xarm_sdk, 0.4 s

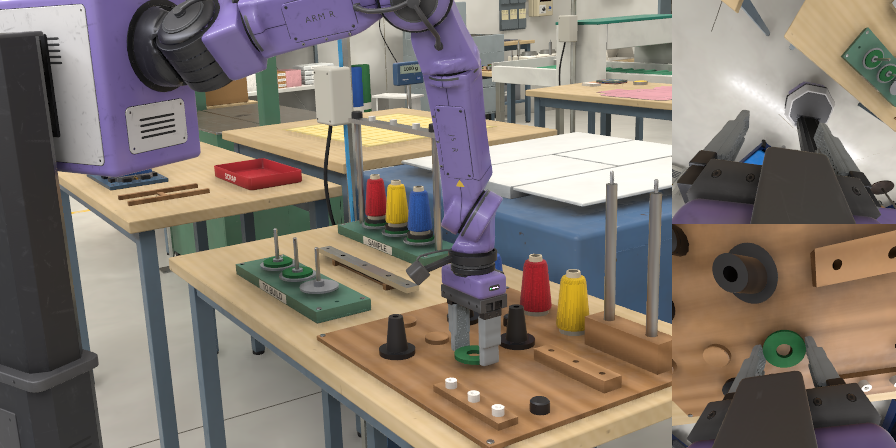R 301 -515 21, 0 0 -100, -42 -91 0, 58. L 360 330 364, 0 0 -100, 0 -100 0, 94. Base. Camera -784 -1088 534, 77 58 -25, 59 -81 -6
right.set_servo_cartesian([300.6, -515.4, 20.9, 180.0, 0.1, -25.1])
right.set_gripper_position(527)
left.set_servo_cartesian([360.3, 329.7, 363.6, 180.0, -0.1, 0.0])
left.set_gripper_position(850)
base.move(0.0, 0.0, 0.0)

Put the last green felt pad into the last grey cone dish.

right.set_servo_cartesian([307.5, -494.0, 49.6, 179.9, 0.1, -25.0])
right.set_gripper_position(482)
base.move(-0.2, 0.0, 0.0)
